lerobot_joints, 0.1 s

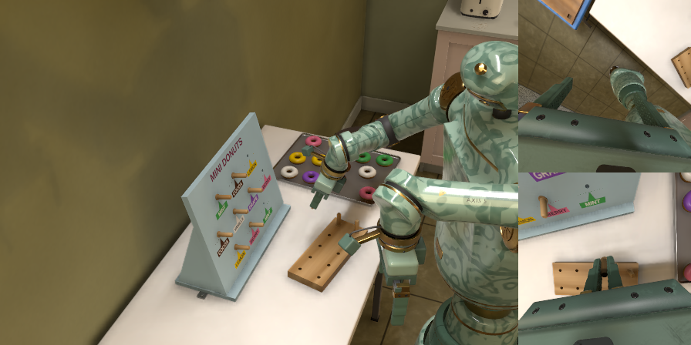R joints 37 39 -42 126 87 -141 130, 434 -229 135, 31 -14 -94, -39 -92 0, 11. L joints 11 133 6 113 164 -99 51, 359 386 434, 0 0 -100, 0 -100 0, 110. Torso joints 325. Base. Camera 567 1164 1279, 1 -80 -60, -100 1 -4
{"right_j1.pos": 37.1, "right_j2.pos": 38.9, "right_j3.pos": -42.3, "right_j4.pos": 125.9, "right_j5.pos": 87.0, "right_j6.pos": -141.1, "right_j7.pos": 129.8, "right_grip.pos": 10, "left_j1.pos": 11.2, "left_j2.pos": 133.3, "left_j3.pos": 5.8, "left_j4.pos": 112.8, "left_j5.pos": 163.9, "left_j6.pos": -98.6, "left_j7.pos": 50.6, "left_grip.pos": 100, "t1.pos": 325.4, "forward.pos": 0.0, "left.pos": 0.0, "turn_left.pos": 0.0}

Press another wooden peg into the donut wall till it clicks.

{"right_j1.pos": 37.7, "right_j2.pos": 38.9, "right_j3.pos": -43.2, "right_j4.pos": 128.6, "right_j5.pos": 77.5, "right_j6.pos": -141.0, "right_j7.pos": 128.4, "right_grip.pos": 0, "left_j1.pos": 11.2, "left_j2.pos": 133.3, "left_j3.pos": 5.8, "left_j4.pos": 112.8, "left_j5.pos": 163.9, "left_j6.pos": -98.6, "left_j7.pos": 50.6, "left_grip.pos": 100, "t1.pos": 325.4, "forward.pos": 0.0, "left.pos": 0.0, "turn_left.pos": 0.0}
